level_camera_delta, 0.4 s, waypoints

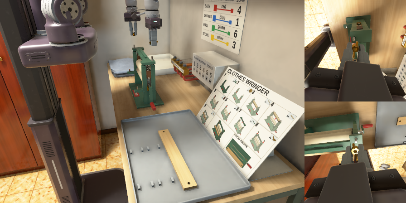R -4 235 1071, 0 100 -1, 30 -1 -95, 16. L -124 233 1356, 1 100 0, 100 -1 -5, 16. Base. Camera 592, -2 47 88, 100 3 0

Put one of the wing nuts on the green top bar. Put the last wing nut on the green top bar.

R488509499500500500495 L498509489500500500495 B500500500
